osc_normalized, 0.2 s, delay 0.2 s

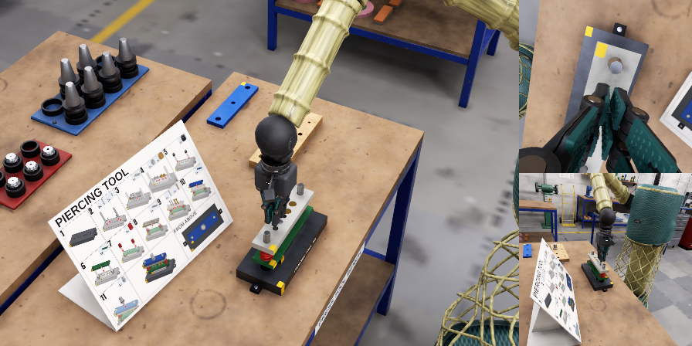R 738 116 172, -1 0 -100, 92 -39 0, 5. Base. Camera 651 1275 1387, 8 -73 -68, -99 -10 0

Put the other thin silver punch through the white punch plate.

[0.000, 0.000, -0.035, 0.000, 0.000, 0.000, 1.00, 0.000, 0.000, 0.000]
